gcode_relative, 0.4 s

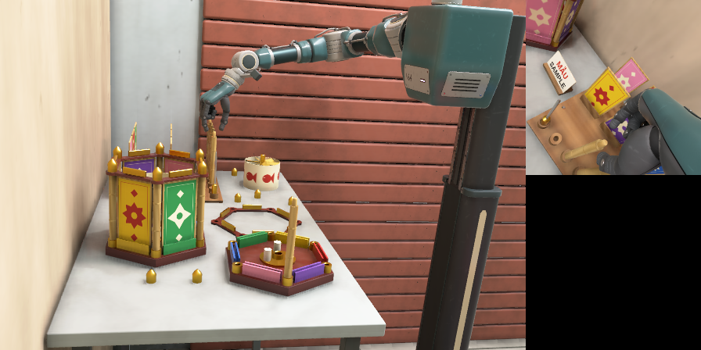R 551 -382 196, 0 0 -100, 92 40 0, 22, tips 15 21 124, 15 73 126, 7 44 74, -10 40 66, -21 39 60. Base. Camera 666 1198 514, -17 -95 -28, -99 15 7

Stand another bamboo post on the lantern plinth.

G91 G1 X-0.2 Y-0.9 Z-0.9 A0.0 B0.0 C0.0 S21.8
